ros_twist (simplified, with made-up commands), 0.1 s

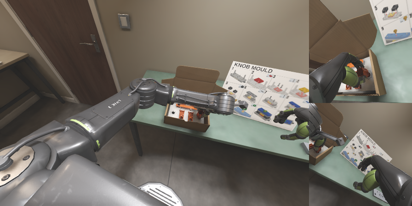R 465 -299 1059, 18 3 -98, 97 14 19, 44, tips 15 17 125, 24 76 126, 7 76 126, -10 41 66, -21 39 59. L 551 -51 912, 2 1 -100, -90 -44 -2, 22, tips 15 -28 124, 24 -64 125, 6 -67 125, -10 -43 56, -22 -42 51. Base. Head 24 48. Camera 95 29 1422, 61 27 -74, 41 -91 0

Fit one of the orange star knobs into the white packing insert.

right_twist: {linear: {x: -0.004, y: -0.001, z: 0.002}, angular: {x: 0.00, y: 0.00, z: 0.00}}
right_gripper: {position: 0.044}
right_thumb: {thumb_x: 0.000, thumb_y: 0.000, thumb_z: 0.000}
right_index: {index_x: 0.000, index_y: 0.000, index_z: 0.000}
right_middle: {middle_x: 0.000, middle_y: 0.000, middle_z: 0.000}
right_ring: {ring_x: 0.000, ring_y: 0.000, ring_z: 0.000}
right_little: {little_x: 0.000, little_y: 0.000, little_z: 0.000}
left_twist: {linear: {x: -0.002, y: 0.000, z: -0.065}, angular: {x: -0.02, y: 0.03, z: 0.00}}
left_gripper: {position: 0.007}
left_thumb: {thumb_x: 0.000, thumb_y: 0.000, thumb_z: 0.000}
left_index: {index_x: 0.000, index_y: 0.000, index_z: 0.000}
left_middle: {middle_x: 0.000, middle_y: 0.000, middle_z: 0.000}
left_ring: {ring_x: 0.000, ring_y: 0.000, ring_z: 0.000}
left_little: {little_x: 0.000, little_y: 0.000, little_z: 0.000}
cmd_vel: {linear: {x: 0.000, y: 0.000}, angular: {z: 0.00}}
head: {pan: 0.00, tilt: 0.00}
